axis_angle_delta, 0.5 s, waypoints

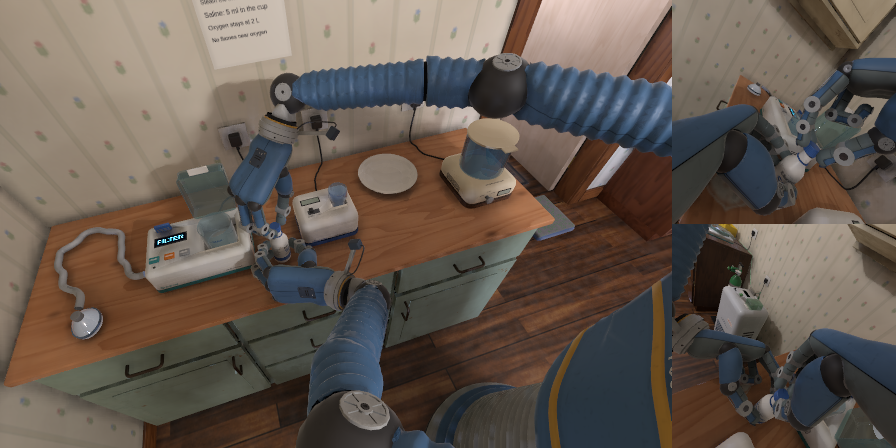R 876 -85 943, 0 1 -100, 20 98 0, 15, tips 27 54 197, 42 97 199, 11 93 198, -18 68 90. L 867 -73 855, 71 -61 -36, -65 -76 0, 41, tips 25 -40 197, 42 -107 199, 11 -107 199, -19 -69 90. Camera 463 306 1590, 32 -55 -77, -89 -46 -4

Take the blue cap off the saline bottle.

right position: 0.0 0.0 0.2; rotation: -0.76 0.48 -0.44 0.4; gripper: 0.1; thumb: 0.0 1.5 -0.4; index: -0.1 -1.0 -0.3; middle: 0.0 -0.5 -0.2; ring: -0.1 0.1 -0.1
left position: 0.0 0.0 -0.1; rotation: -0.66 0.17 -0.73 0.8; gripper: 2.6; thumb: 0.0 -1.7 -0.4; index: -0.1 1.0 -0.2; middle: -0.1 0.8 -0.3; ring: 0.0 0.0 0.0
